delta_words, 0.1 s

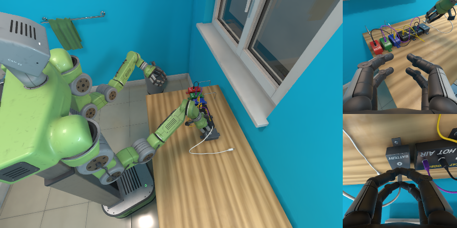R 201 825 500, 55 83 2, -4 1 100, 0, tips 18 -4 145, 18 5 146, -18 8 145, -18 -8 145. L -84 750 854, 77 55 -34, -40 0 -91, 28, tips 18 22 147, 18 -21 146, -18 -22 146, -18 22 146. Base. Camera 924, -3 80 60, 100 3 0

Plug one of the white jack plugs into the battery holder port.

R right 0 tipaway 0t500528481i500459467m500463472r500539471 L right 0 open 1i500499500m500499500r500500500 B500500500
